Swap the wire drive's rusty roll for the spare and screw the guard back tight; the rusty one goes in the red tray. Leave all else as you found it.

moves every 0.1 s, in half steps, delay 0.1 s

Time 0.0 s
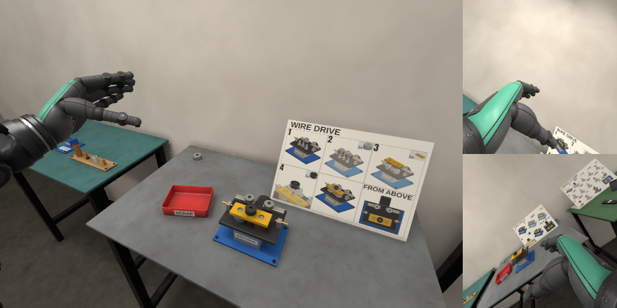C531 R532587236448522583584496554096t515488623i521606624m504606625r487607622l472604602e473600131 L455527346590513542532544416096t515512623i521394624m504394625r487393622l472396602e377607293

hold
B502501499
B507502496
B515504492
B522506489
B529508486
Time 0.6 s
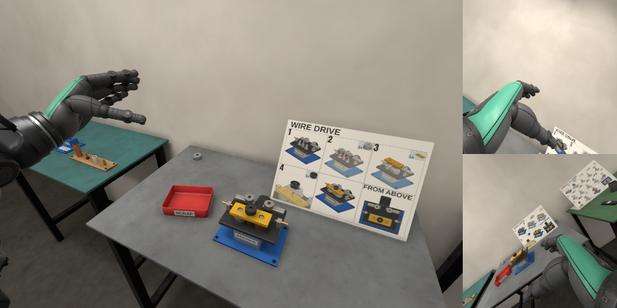C531 R533587237450522584585496552096t515488623i521606624m504606625r487607622l472604602e473600133 L457527348591512540531544416096t515512623i521394624m504394625r487393622l472396602e379607296

B535510482
B540511479
B544512477
B547513476
B549514475
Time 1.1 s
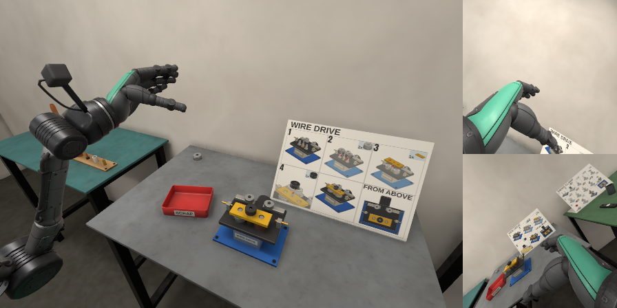C531 R542587249456522587588496546096t515488623i521606624m504606625r487607622l472604602e474600147 L474527365593513534525544414096t515512623i521394624m504394625r487393622l472396602e391607316

B549513475
B547513476
B544512477
B541511479
B536510481
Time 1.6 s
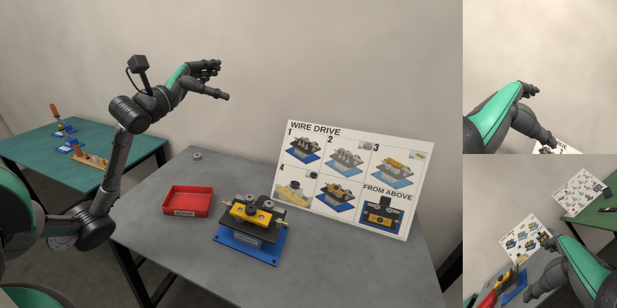C531 R554587262463522590592496539096t515488623i521606624m504606625r487607622l472604602e477600166 L496527384596513526518544412096t515512623i521394624m504394625r487393622l472396602e409607341

B530509484
B523507488
B516504492
B508502496
hold
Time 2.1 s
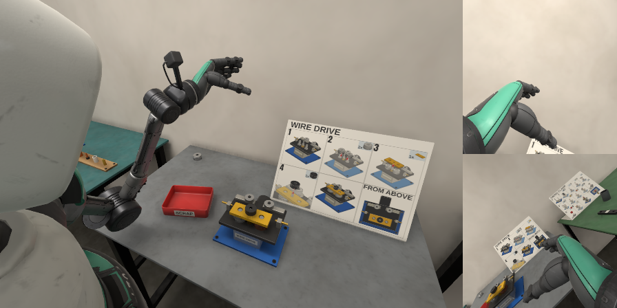C531 R560587268467522592594496535096t515488623i521606624m504606625r487607622l472604602e480600178 L508527393597513521514544411096t515512623i521394624m504394625r487393622l472396602e421607356

hold
hold
hold
hold
hold
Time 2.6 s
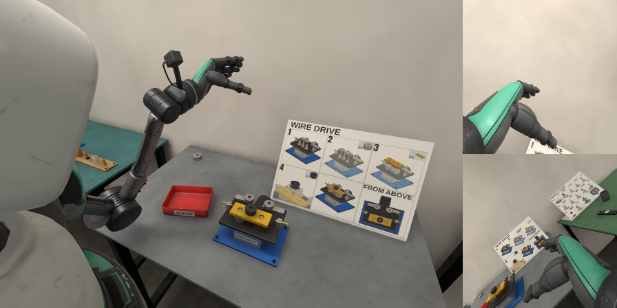C531 R560587268467522592594496535096t515488623i521606624m504606625r487607622l472604602e480600178 L508527392597513522514544411096t515512623i521394624m504394625r487393622l472396602e421607356

hold
hold
R499498502
R500498509502498501500
R498494517504496500500
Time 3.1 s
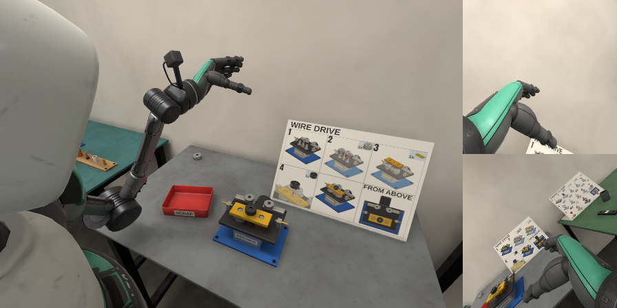C531 R560587268467522592594496535096t515488623i521606624m504606625r487607622l472604602e480600178 L508527392597513522514544411096t515512623i521394624m504394625r487393622l472396602e421607356

R496490528505492498500
R492484539507490499500e529516514
R490480552509486500500e538522519
R485476560512484500500e546522521
R481472567511480497500e554522523
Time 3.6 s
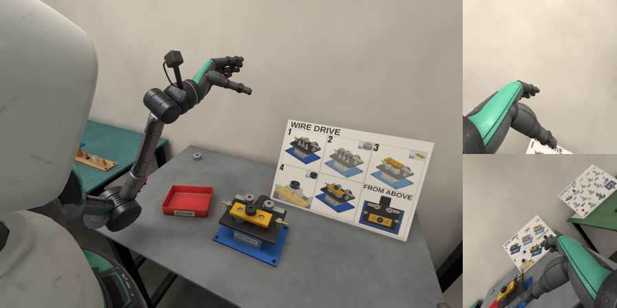C531 R558583278459516590590493543096t515488623i521606624m504606625r487607622l472604602e486604180 L508527392597513522514544411096t515512623i521394624m504394625r487393622l472396602e421607356

R476466573511478497500e562522528
R467462580511476497500e569518531
R460460585509474496500e575514534
R450458587507470492500e581508540
R441460586505470491500e584502542
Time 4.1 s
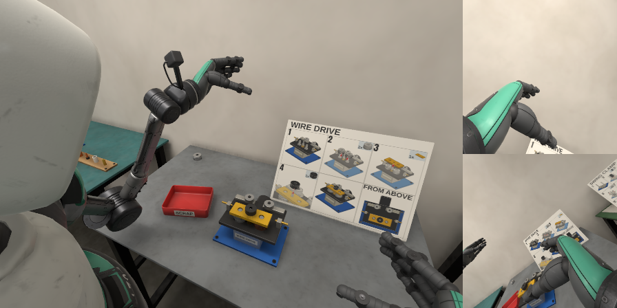C531 R549574297441510580579486560096t515488623i521606624m504606625r487607622l472604602e503608188 L508527392597513522514544411096t515512623i521394624m504394625r487393622l472396602e421607356

R434464582503468490500e587496541
R429470579500470488500e589486542
R427476574495470484500e590476543
R425484566492472482500e589466542
R428494556488474480500e586456538
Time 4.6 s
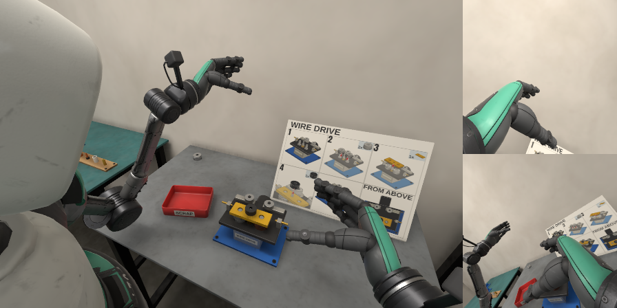C531 R531566317423518561557479579096t515488623i521606624m504606625r487607622l472604602e525606199 L508527392597513522514544411096t515512623i521394624m504394625r487393622l472396602e421607356

R434506548487476479500e580446533
R446518541484480475500e576438528
R458528531480484473500e568432522
R471538523478490474500e562428516
R489544517478496474500e552424508
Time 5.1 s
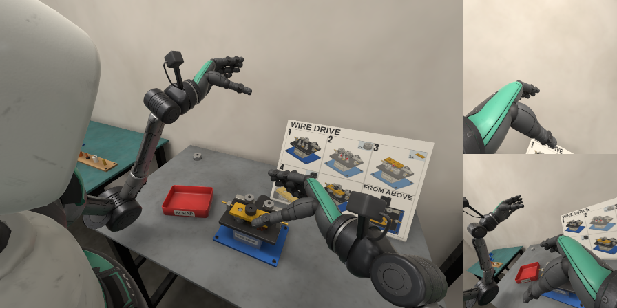C531 R517571327419541541537482591096t515488623i521606624m504606625r487607622l472604602e545593207 L508527392597513522514544411096t515512623i521394624m504394625r487393622l472396602e421607356

R506548510478500474500e546422500
R521548503479502477500e537422495
R535548494479506477500e527426488
R547544489480510478500e519430483
R557538484482514479500e512434479
